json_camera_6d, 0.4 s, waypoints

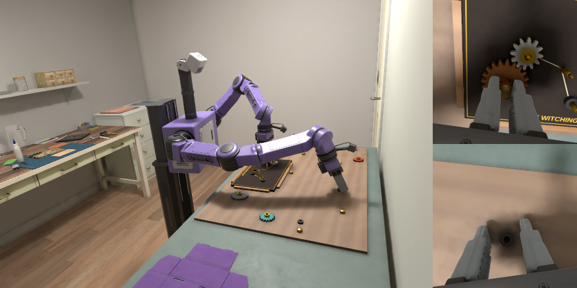R 473 154 1058, 48 85 21, -16 32 -93, 38. L 243 54 1361, 11 94 31, -52 32 -79, 16. Base. Camera 1356, -11 -95 -31
{"right": {"position": [0.473, 0.154, 1.058], "rotation": [0.860, -0.418, -0.293, -0.160, 0.325, -0.932], "gripper": 0.038}, "left": {"position": [0.243, 0.054, 1.361], "rotation": [0.850, 0.071, -0.523, -0.516, 0.321, -0.795], "gripper": 0.016}, "base": [0.000, 0.000, 0.000]}

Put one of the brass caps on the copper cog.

{"right": {"position": [0.474, 0.160, 1.060], "rotation": [0.860, -0.417, -0.294, -0.161, 0.325, -0.932], "gripper": 0.038}, "left": {"position": [0.243, 0.054, 1.362], "rotation": [0.849, 0.071, -0.523, -0.516, 0.321, -0.794], "gripper": 0.000}, "base": [0.000, 0.000, 0.000]}
